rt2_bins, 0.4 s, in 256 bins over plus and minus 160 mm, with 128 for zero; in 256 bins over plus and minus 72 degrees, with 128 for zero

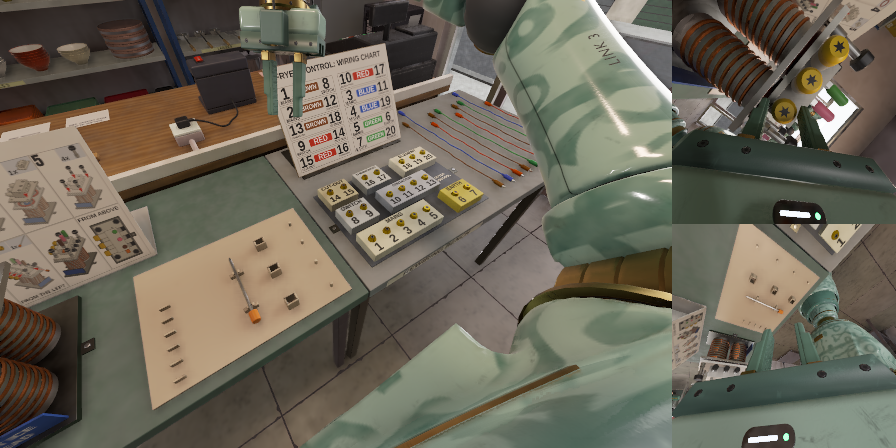R 532 -194 326, -28 27 -92, -70 -72 0, 30. L 470 440 188, 35 -92 -19, 47 0 88, 41. Base. Camera 149 -42 519, 54 -35 -76, -54 -84 0

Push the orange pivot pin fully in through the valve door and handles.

0 128 128 128 128 128 128 185 107 148 159 138 122 128 168 128 128 128
